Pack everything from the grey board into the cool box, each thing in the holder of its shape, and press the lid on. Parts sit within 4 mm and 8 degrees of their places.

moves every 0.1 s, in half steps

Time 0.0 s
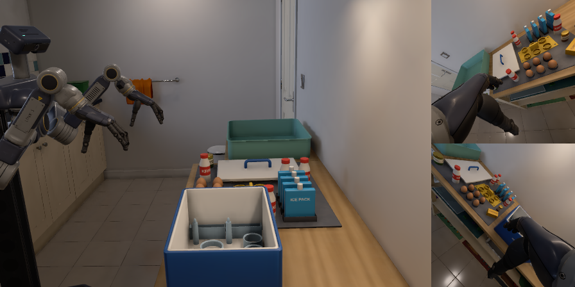C516 R414579521500600500597500525096t515488623i521606624m504606625r487607622l472604602e342586502 L425583629500600500403500475096t515512623i521394624m504394625r487393622l472396602e344585613

R497498503 L497498503
hold
Ri501500500r500489501l500498501
Ri502500500m501500500r500458494l502476507
Rm502500500r502436467l506446496
Rm502500500r503448447l507438468
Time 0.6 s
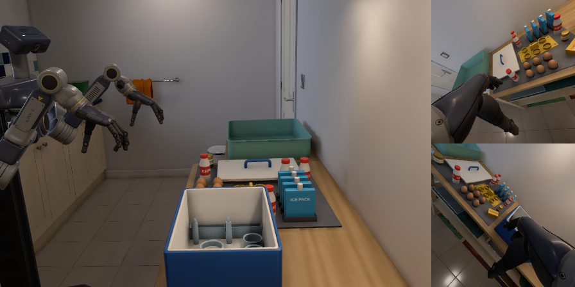C516 R414579521500600500597500525096t515488623i523605624m505606625r488564614l474578609e342586502 L425583629500600500403500475096t515512623i521394624m504394625r487393622l472396602e344585613

Ri501500500r502475456l504461454
Rl502488462
Rl500500484
Rr500501495l501500495
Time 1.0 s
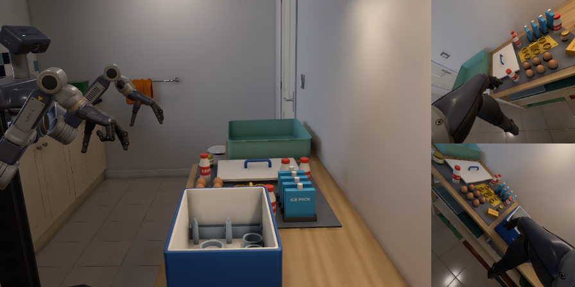C516 R414579521500600500597500525096t515488623i524605624m506606625r490539571l479539562e342586502 L425583629500600500403500475096t515512623i521394624m504394625r487393622l472396602e344585613

R497492500 L497494500
R496478501e500482500 L497480500e500482500
R497462503l500501499e500466500 L497464503e500464500
R497454503e500458500 L495454504e500456500
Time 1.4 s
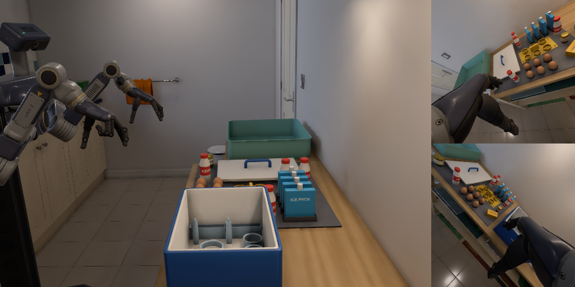C516 R414574521500600500597500525096t515488623i524605624m506606625r490540566l479539560e343582502 L425579629500600500403500475096t515512623i521394624m504394625r487393622l472396602e345580613

R497456503e500460500 L497456503e500458500
R497464503e498466501 L498464501e498464501
R498480501e498480501 L498480501
hold
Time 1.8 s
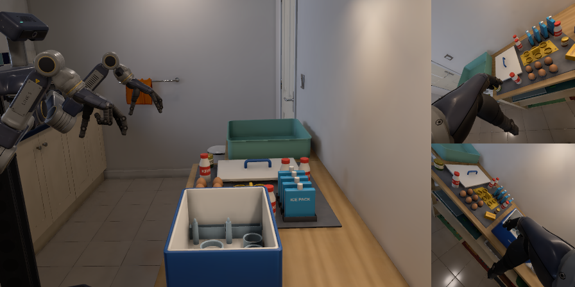C516 R414567521500600500597500525096t515488623i524605624m506606625r490540566l479539560e342574502 L425572629500600500403500475096t515512623i521394624m504394625r487393622l472396602e344573613

L496500501
hold
hold
hold
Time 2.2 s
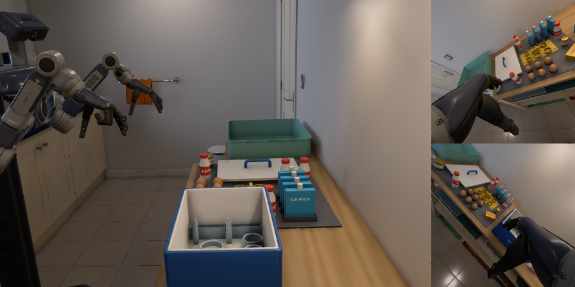C516 R414567521500600500597500525096t515488623i524605624m506606625r490540566l479539560e342574502 L425572629500600500403500475096t515512623i521394624m504394625r487393622l472396602e344573613

B503501500
B509503499
B517506498
B525509497
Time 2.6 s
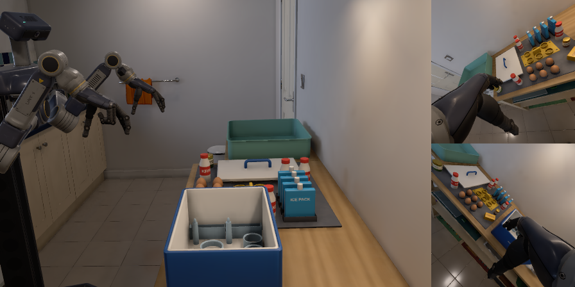C516 R418567523500600501597500524096t515488623i524605624m506606625r490540566l479539560e345574504 L428572631500600500403500475096t515512623i521394624m504394625r487393622l472396602e348573615

B532511496
B539513495
B545515494
B550517494
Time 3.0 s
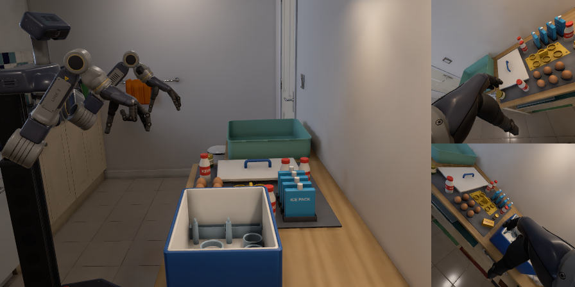C516 R432567532500600500597500523096t515488623i524605624m506606625r490540566l479539560e358574513 L445572640500600500403500477096t515512623i521394624m504394625r487393622l472396602e362573624

B554518494
B557519493
B559520492
B559520493
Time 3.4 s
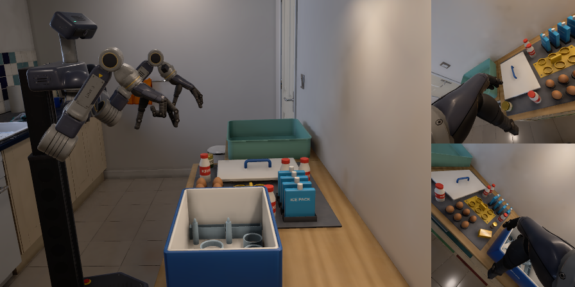C516 R450567542500600500598500521096t515488623i524605624m506606625r490540566l479539560e378574526 L465572650500600500402500479096t515512623i521394624m504394625r487393622l472396602e384573637

R496498501 B558520493
B557519493
B555518493
B551517494
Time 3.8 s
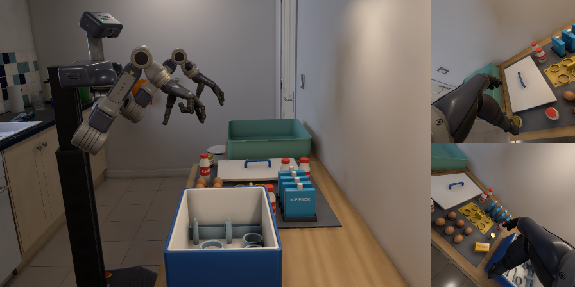C516 R471567553500600500598500519096t515488623i524605624m506606625r490540566l479539560e398574539 L488572660500600500402500481096t515512623i521394624m504394625r487393622l472396602e406573649

B546516495
B540514495
B533512496
B526509497
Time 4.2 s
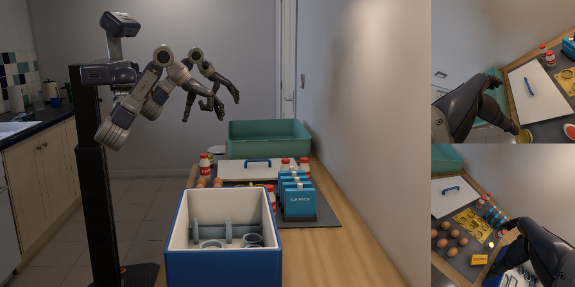C516 R487567562499600500598501517096t515488623i524605624m506606625r490540566l479539560e412574548 L506572669500600500402500482096t515512623i521394624m504394625r487393622l472396602e422573658

B519506498
B511503498
hold
hold
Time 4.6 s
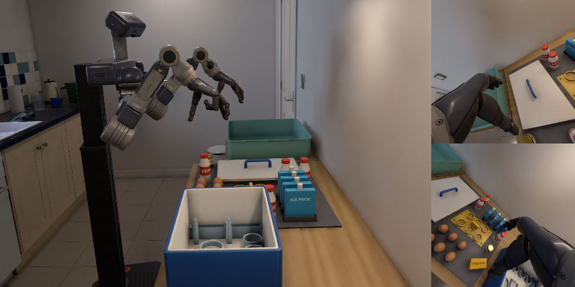C516 R490567563499600500599501517096t515488623i524605624m506606625r490540566l479539560e416574550 L510572670500600500401500483096t515512623i521394624m504394625r487393622l472396602e427573660

hold
hold
hold
hold
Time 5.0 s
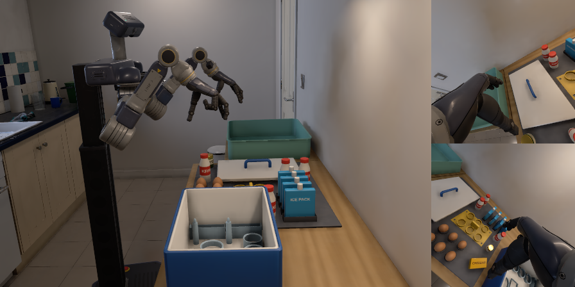C516 R490567563500600500599500517096t515488623i524605624m506606625r490540566l479539560e417574550 L509572670500600500401500483096t515512623i521394624m504394625r487393622l472396602e428573660

hold
hold
hold
hold
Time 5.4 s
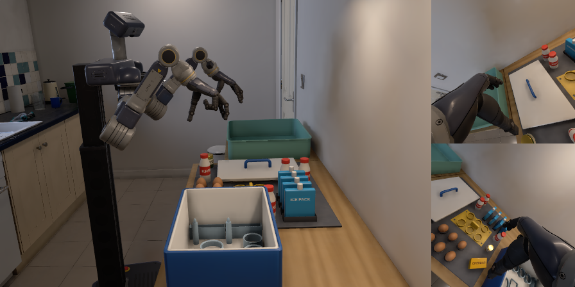C516 R490567563500600500599500517096t515488623i524605624m506606625r490540566l479539560e417574550 L509572670500600500401500483096t515512623i521394624m504394625r487393622l472396602e428573660

R502492506500502500500t500506501i500490501m500493500 L487500516500498500500
R508488509t500512501i500485501m500488500 L478502532500496500500
R516490513500504500500t500512501i500486500m500488500 L462504557500492500500
R524494516t500513500i500489500m500488500 L446508578500490500500
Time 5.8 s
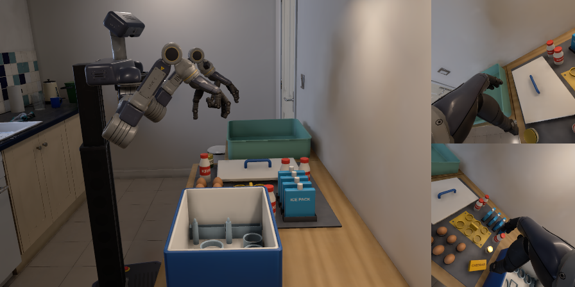C516 R493565564499600501599501515077t515500624i524590625m506594625r490540566l479539560e419573550 L503573679500600500402500479096t515512623i521394624m504394625r487393622l472396602e427576660

R535502525499506498500t500512500i500488500m500488500 L438508588500488500500e479510494
R543510529499506498500t500513500i500488500m500488500 L437508592500488500500e474496488
R550518531500504500500t500512500i500495500m500488500 L437508592500488500500e475486487
R554524532500504500500t500504500i500496500m500495500 L437508592501488502500e481482487
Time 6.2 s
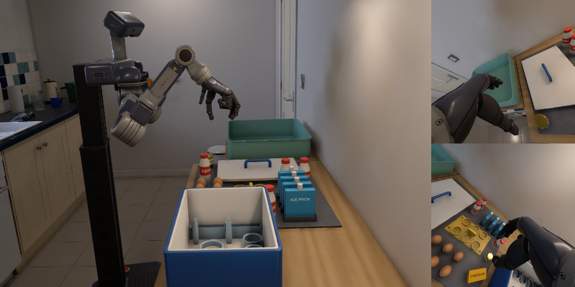C516 R503569570499600500599501511050t515514624i524579625m506580625r490540566l479539560e426572550 L490575698501600499405500470096t515512623i521394624m504394625r487393622l472396602e422576659

R554528535500506500500t500503500m500496500 L437508592501488502500e499488496
R554528535499506498500i500498500 L437508592501488502500e507490499
R554528535500506497500t500508499i500496499m500495499r500500498l500500499 L437508592501486502500e503470495
R554528535t500502500i500499500m500499500r500500499l501500500 L437508592500486500500e513466497
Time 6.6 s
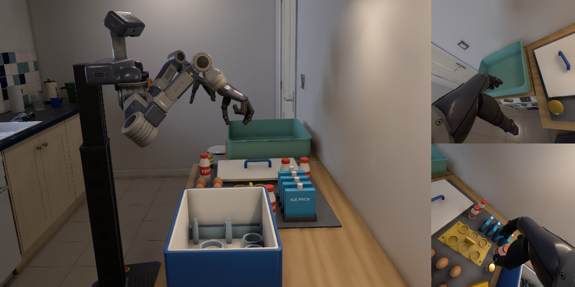C516 R516575577499600501600501507042t515518624i524575625m506576625r490540565l478539559e434573552 L477577718500600499408500461096t515512623i521394624m504394625r487393622l472396602e422572657

R553528534499504498500i500501500r501500500 L435510590500488500500e532470507
R554528532499506498500r500500501l500500501 L437508592501488502500e550466518
R556528534500506500500i500501500 L438508593501488502500e561464521
R554528535500506500500 L437508592501488502500e570452535
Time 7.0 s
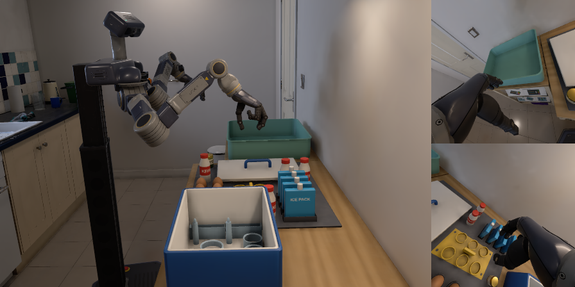C516 R529582584499600500600501503044t515517624i524577625m506577625r490540566l478539560e443574556 L464579737500600500412500453096t515512623i521394624m504394625r487393622l472396602e432564661

R554528535499506498500 L437510592501488502500e576442545
R554528535500506497500 L437508592500486500500
R553528534500506497500 L437508592500486500500
R553528534499504498500 L437510592501488502500e586434605
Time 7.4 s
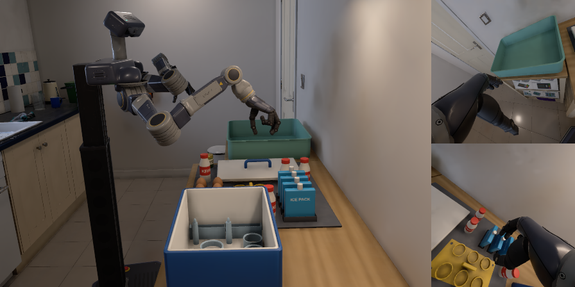C516 R541589591499600500600501499044t515517624i524577625m506577625r490540566l478539560e452575561 L451581757500600499417500444096t515512623i521394624m504394625r487393622l472396602e450548675

R554526535499504498500 L437510592501488502500e578436623
R554526535500506500500 L434508592501488502500e566442641
R553526534500506500500 L434508592503488500500e554460654
R553528534499506498500 L435508593502488499500e535466657
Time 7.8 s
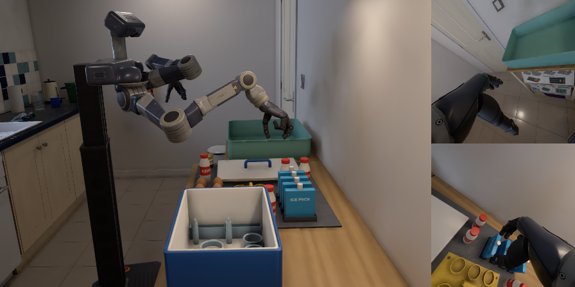C516 R554595598499600500600501495044t515517624i524577625m506577625r490540566l478539560e462574567 L437583777500600500422500437096t515512623i521394624m504394625r487393622l472396602e465535706

R553528534500506497500 L435508593500486500500e511462647
R554528532500504497500 L435508590500486500500e500484640
R554530532499504498500 L434508589501488502500e493508638
R553530534499506498500 L435510590501488502500
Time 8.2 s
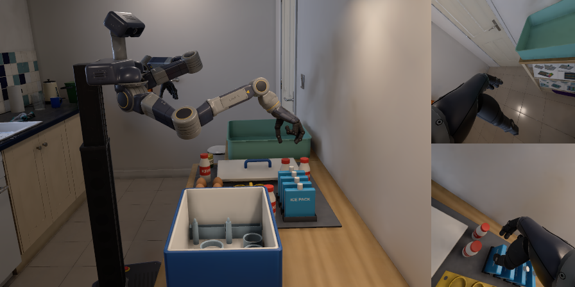C516 R566602605499600500600501491044t515517624i524577625m506577625r490540566l478539560e470574576 L424585796500600499428499430096t515512623i521394624m504394625r487393622l472396602e466531739

R553530534 L437510592502486499500
R552534532502504499500 L435508590502486499500
R548536528502506499500 L434508589503486500500e459516593
R541540523499506498500 L437508589501486502500e461534587
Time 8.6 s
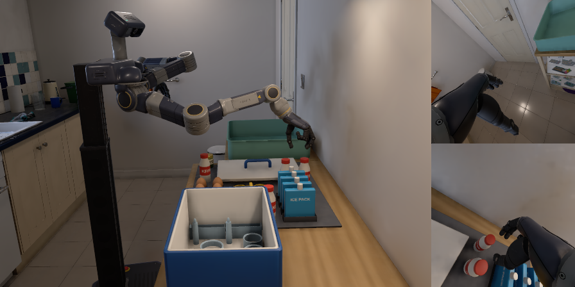C516 R578610612499600500599501487044t515517624i524577625m506577625r490540566l478539560e478573587 L410587816500600500436500423096t515512623i521394624m504394625r487393622l472396602e458532763

R533538519499506498500 L438508588500488500500e460544582
R524534516 L443508581502488499500e455536571
R515530508500504497500 L455506561503490500500e467530547
R507524502499504498500 L470502536e481522527
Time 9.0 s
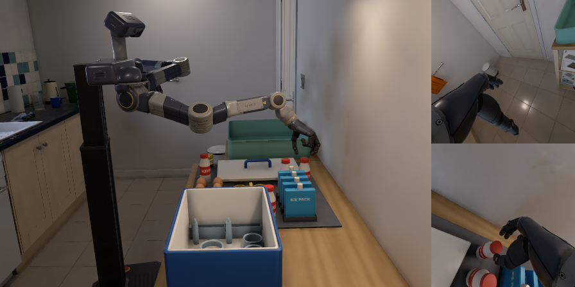C516 R583617615500600500599500484044t515517624i524577625m506577625r490540566l478539560e482574595 L400589832500600499442500419096t515512623i521394624m504394625r487393622l472396602e448539778

R502512499 L486498515
R499504498
L499498498500498500500
hold
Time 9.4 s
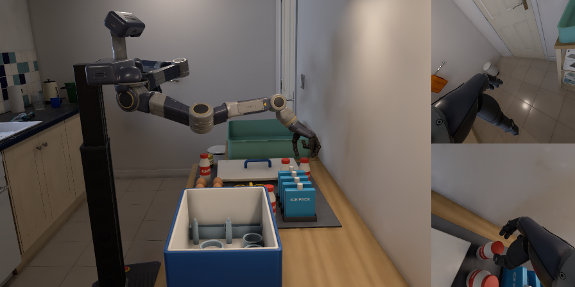C516 R583619615500600499599500484044t515517624i524577625m506577625r490540566l478539560e482574596 L399589833500600500442500418096t515512623i521394624m504394625r487393622l472396602e447541780

hold
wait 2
R496498498 L497498497
R495496497 L496498495
hold
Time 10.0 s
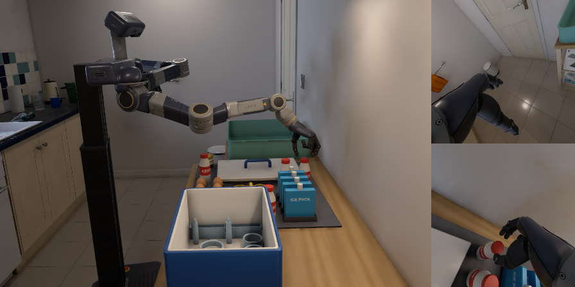C516 R583618615500600499599500484044t515517624i524577625m506577625r490540566l478539560e482574596 L399589833500600500442500418096t515512623i521394624m504394625r487393622l472396602e447541780

hold
hold
R499512498503502500500
R500524497t500504500i500496500m500496500
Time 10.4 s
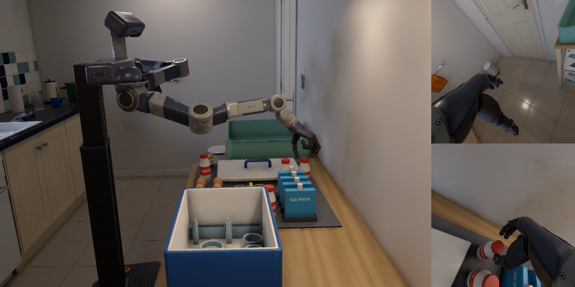C516 R583620615500600501598501483044t515517624i524577625m506577625r490540566l478539560e482575596 L399589833500600500442500418096t515512623i521394624m504394625r487393622l472396602e447541780

R500530497t500505500i500495500m500495500
R499528498t500505500m500495500
R497518500t500504500i500495500m500495500
R497504500t500504500i500495500m500495500
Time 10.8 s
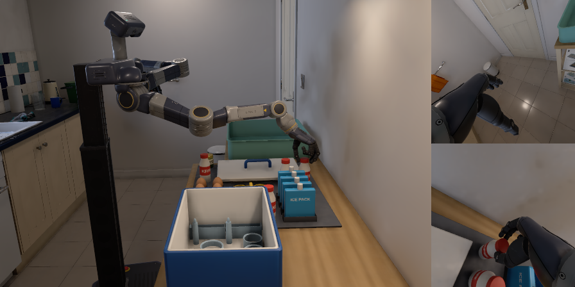C516 R583625615500600501598500483033t515522624i524570625m506570625r490540566l478539560e482577597 L399589833500600500442500418096t515512623i521394624m504394625r487393622l472396602e447541780

Rt500504500m500495500
Rt500499500i500495500m500495500
Rt500499500i500495500m500500499
hold
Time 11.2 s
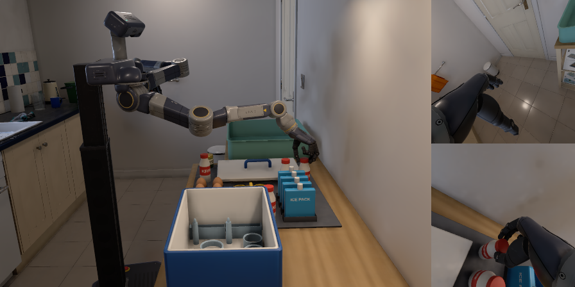C516 R583625615500600501599500483030t515522625i524565625m506568625r490540566l478539560e482577597 L399589833500600500442500418096t515512623i521394624m504394625r487393622l472396602e447541780

Ri500495500
Rt500507499i500498500m500497500
Rt501514497i499496498m500493499r500500497l501500497
Rt501515497i499495498
Rt501516496i499493497m500492497r500500497
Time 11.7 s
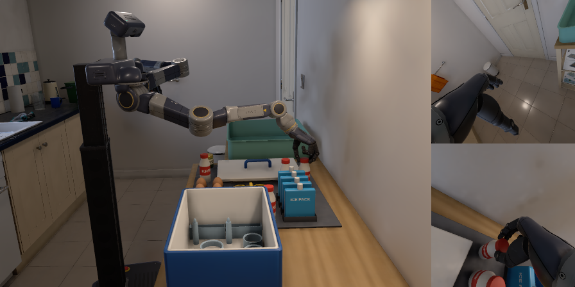C516 R583625615500600501598500483026t515524624i524564625m506567625r490540563l479539557e482577597 L399589833500600500442500418096t515512623i521394624m504394625r487393622l472396602e447541780

Rt501519495i499491497m500491496r500500497l501500497
Rt502520494i498490497m500490496r500500497
hold
Rr500500497l500500498
R497496500t501519495l500500498
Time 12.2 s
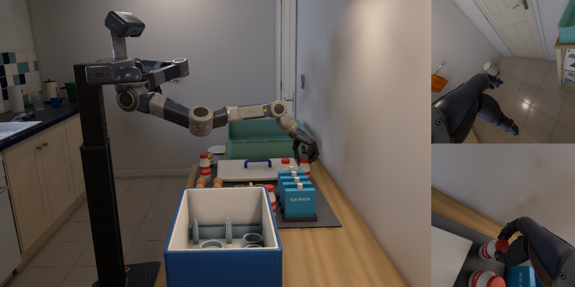C516 R583625615500600501599500483026t515524624i523564625m506567625r490540561l479539555e482577597 L399589833500600500442500418096t515512623i521394624m504394625r487393622l472396602e447541780

R496482498
R497462497500504500500i499491497r500501498l500501498
R494432490500516500500t501521494i499490497e508460493
R488406484500528500500
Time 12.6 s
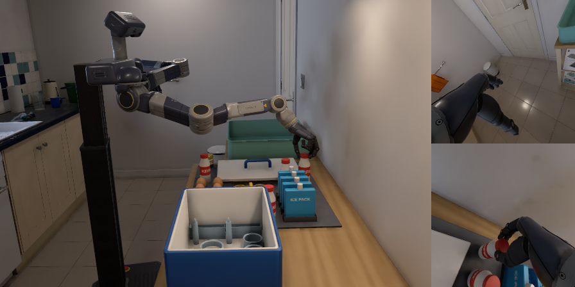C516 R583620614499600501598501480026t515524624i524564625m506567625r490540558l479540552e482573595 L399589833500600500442500418096t515512623i521394624m504394625r487393622l472396602e447541780

R480398467500532500500t502523493i498489497m500489496r500501499l500501499
R472404453500534500500t502526492i498488496m499487495
R463418436500534500500t503527491i498487496r500501499l500501499
R460428426500532500500r499501499
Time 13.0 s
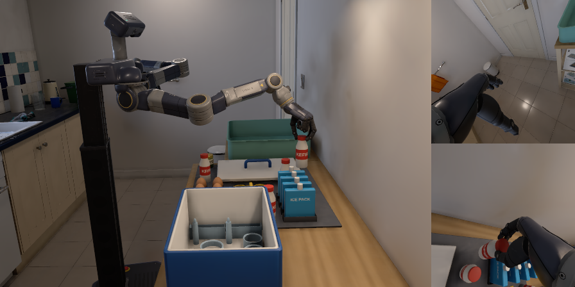C516 R578597605500600500589500454025t515525624i524563625m505567625r490541557l478541551e481565590 L399589833500600500442500418096t515512623i521394624m504394625r487393622l472396602e447541780

R455440417501530502500r499502499
R451448413501528502500e475478456
R448458410500526500500e472480453
R448464410498524501500e471484457
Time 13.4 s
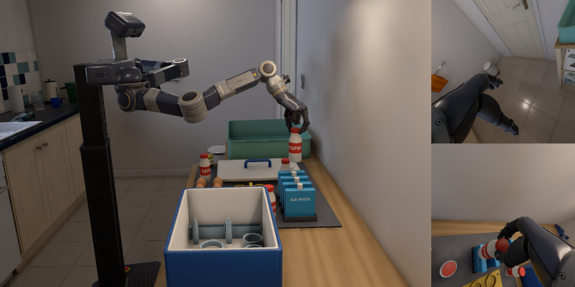C516 R568586586501600501577500436025t515525624i524563625m505567625r490543556l478542551e475560579 L399589833500600500442500418096t515512623i521394624m504394625r487393622l472396602e447541780

R449470407500522500500e468488457
R449476407500520500500 L497500500
R447480405501520502500
R446482407501520502500
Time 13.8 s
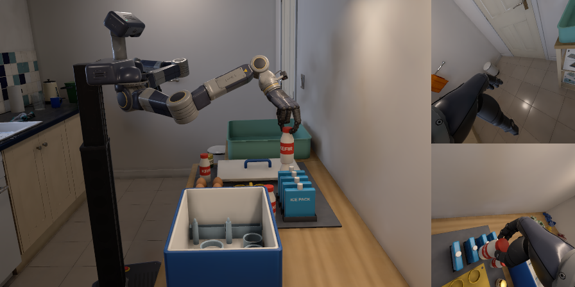C516 R557581566501600501566501425025t515525624i524563625m505567625r490543556l478542551e467559570 L399589833500600500442500418096t515512623i521394624m504394625r487393622l472396602e447541780

R444484405498520501500
R446486404498520501500e461490467
R446488404500522500500
R447488405500524500500
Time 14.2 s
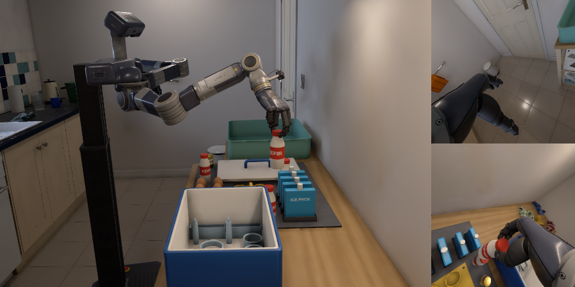C516 R545578545500600501553501415025t515525624i524563625m505567625r490543556l478542551e458558562 L399588833500600500442500418096t515512623i521394624m504394625r487393622l472396602e447541780

R446488407500520500500
R446488407500518500500
R444492405500518500500
R447496405498520501500t501526491i497486495m500486494e474488485
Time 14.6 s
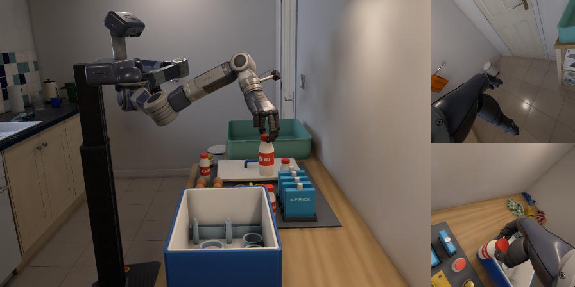C516 R534577524500600502540501408025t515525624i524563625m505567625r490543556l478542551e452557558 L399588833500600500442500418096t515512623i521394624m504394625r487393622l472396602e447541780

R447506405498524501500e480492489
R448514410500528500500e485496492 Le500500497
R456530427500530500500e492504497
R468540448499530498500
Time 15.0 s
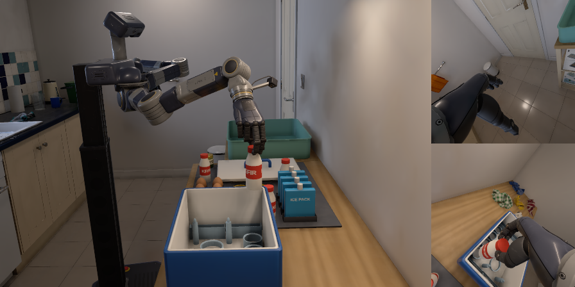C516 R523581505500600502520502402025t515525624i523563625m505567625r490543556l478542551e448556556 L399589833500600500442500418096t515512623i521394624m504394625r487393622l472396602e447540780

R482556473497522500500
R492570491498514501500
R497578500500506500500
R498584501
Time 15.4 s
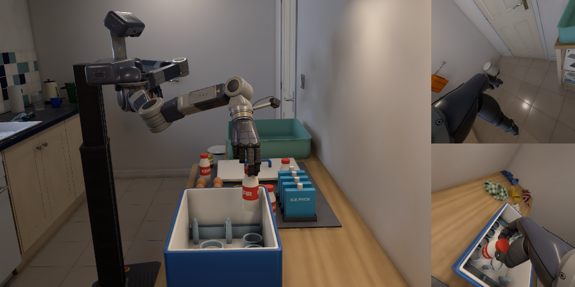C516 R521593501500600501509501400025t515525624i523563625m505567625r490543556l478542551e448564556 L399588833500600500442500418096t515512623i521394624m504394625r487393622l472396602e447540780

R497584503e490542501
R497576503
R497556503
R497538503
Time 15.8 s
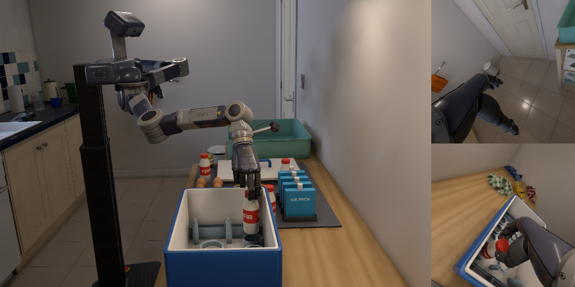C516 R521612501500600501509501400025t515525624i523563625m505567625r490543556l478542551e446572557 L399588833500600500442500418096t515512623i521394624m504394625r487393622l472396602e447540780

R498516501
hold
R498496501
hold
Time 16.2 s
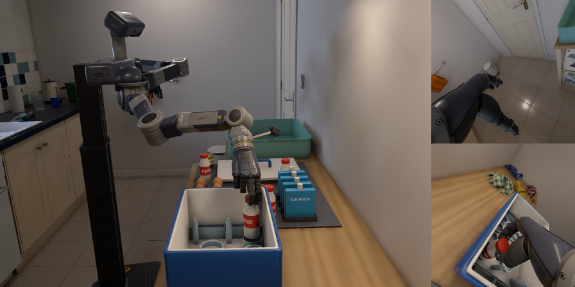C516 R522615501500600501509501400025t515525624i523563625m505567625r490543556l478542551e446574557 L399588833500600500442500418096t515512623i521394624m504394625r487393622l472396602e447540780

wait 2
R497496503
hold
R497496503
hold
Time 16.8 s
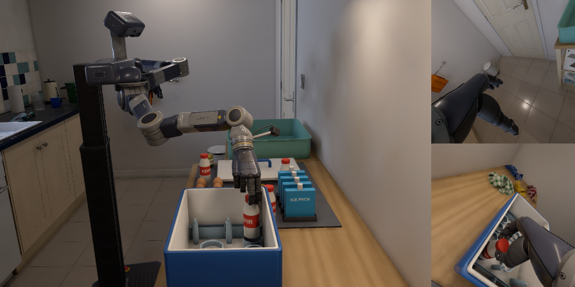C516 R522615502500600501509501400025t515525624i523563625m505567625r490543556l478542551e445574557 L399588833500600500442500418096t515512623i521394624m504394625r487393622l472396602e447540780

hold
hold
R500500500497500500500
R502504499496500498500
R502512499
